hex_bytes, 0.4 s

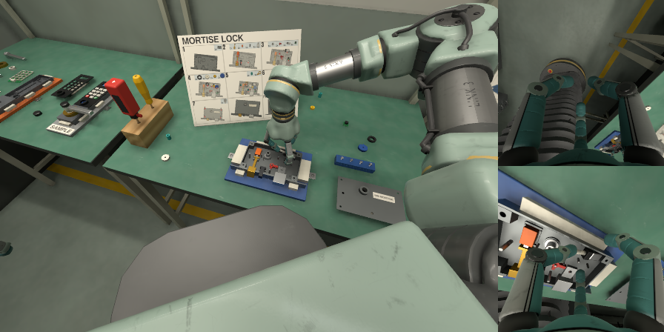R 113 493 407, 13 99 3, 95 -12 -28, 58, tips 0 -16 144, 42 23 145, -42 23 148. L -487 370 68, 0 100 0, -59 0 81, 41, tips 0 21 147, 18 -11 147, -37 -22 146. Base. Camera 540, 0 82 57, 100 0 0

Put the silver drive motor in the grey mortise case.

80381579C8008008009E5800829802800800800800800800800800800800800800B6F800800800800800800800800800800800800
